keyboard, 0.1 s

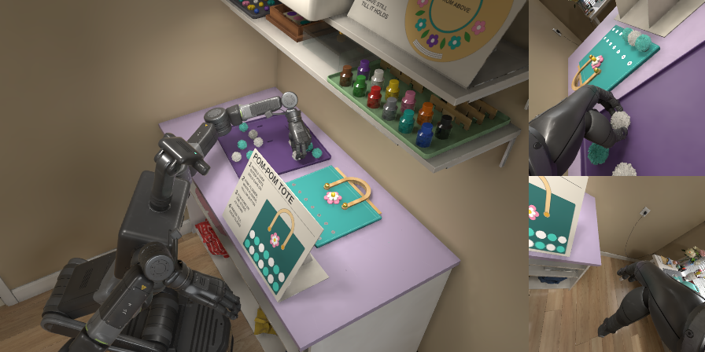R -156 1016 620, 0 100 0, 100 0 -6, 96, tips 15 -12 123, 21 106 124, 4 106 125, -13 107 122, -28 104 102. L 103 1223 1450, 0 100 0, -40 0 92, 28, tips 15 -25 124, 24 -68 125, 6 -69 125, -10 -40 61, -21 -40 55. Base. Camera 2060, -2 68 73, 100 3 0

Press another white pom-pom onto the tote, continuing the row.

L> x15
